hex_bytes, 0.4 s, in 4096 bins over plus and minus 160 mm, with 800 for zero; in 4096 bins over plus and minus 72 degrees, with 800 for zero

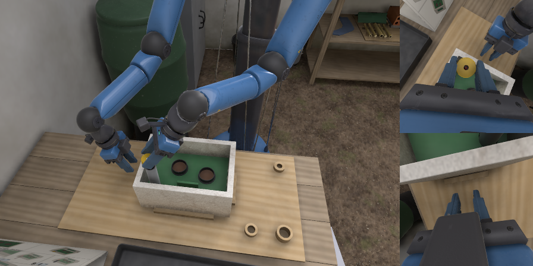R -255 752 509, 31 95 -5, -15 0 -99, 28. L -162 615 438, -61 79 -12, -19 0 98, 37. Base. Camera 850, -2 76 65, 100 2 0

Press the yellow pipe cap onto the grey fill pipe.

800800800800800800B2874C80688080189A801FD7800800800
